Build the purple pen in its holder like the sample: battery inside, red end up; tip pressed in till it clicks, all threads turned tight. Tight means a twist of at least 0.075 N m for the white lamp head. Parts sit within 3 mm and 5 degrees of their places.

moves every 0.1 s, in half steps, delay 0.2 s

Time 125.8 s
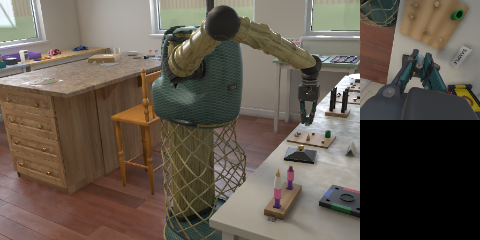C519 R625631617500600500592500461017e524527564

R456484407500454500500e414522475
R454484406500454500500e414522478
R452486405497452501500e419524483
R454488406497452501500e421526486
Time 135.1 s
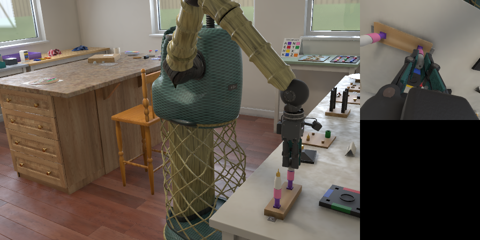C519 R583635524501600500556500583017e521494586

R499508502501558503500e636494573
R501508503501548503500e618504563
R501508503501524503500e566508534
hold
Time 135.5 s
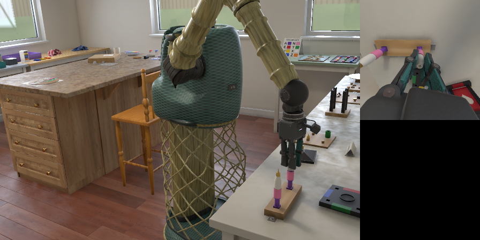C519 R583635524501600500583500556017e545491600

hold
hold
hold
R501508503502500501510
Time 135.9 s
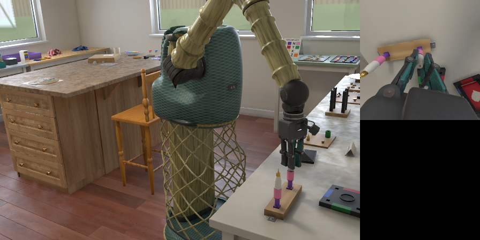C519 R583635524500600500586500551017e548492601

R501508503502500501509
R500506500
R500498500500498500500
R501496503500480500500e505500503
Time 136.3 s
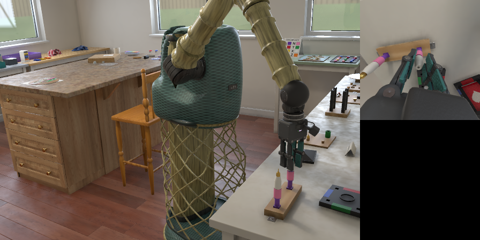C519 R583636524500600500586500551026e548492601

R500498500500446500500e512500506
R500500500500416500500
R502498501500398500500
R498496499501388498500
